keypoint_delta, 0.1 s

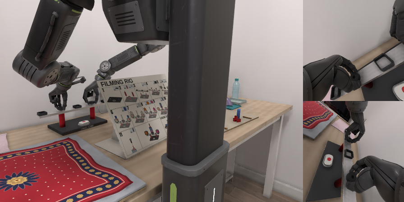R -321 245 1065, 2 100 1, -95 2 -30, 23, tips 13 22 104, 20 57 105, 5 57 106, -8 34 53, -17 33 48. L -432 243 937, 0 100 0, 85 0 -53, 21, tips 13 -22 104, 20 -55 105, 6 -57 105, -8 -33 53, -17 -32 48. Base. Camera 356, 0 22 98, 100 -1 0

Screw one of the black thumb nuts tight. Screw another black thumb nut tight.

R502500500485501483511500510t501507498i499495499m500494498r500500499l500500498 L498500499485500501521500499t500491498i499504499m500505498r500500499l501500498 B500500500
